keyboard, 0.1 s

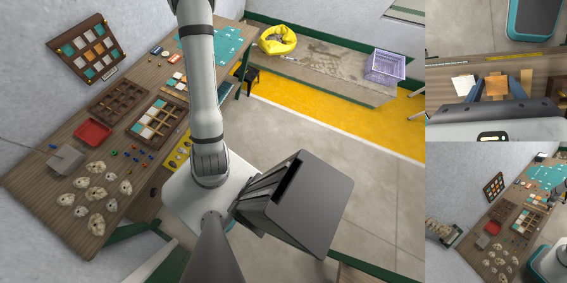R -68 646 598, 0 100 0, -50 0 -87, 56. Base. Camera 1486, 0 91 41, 100 0 0

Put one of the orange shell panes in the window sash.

> x12
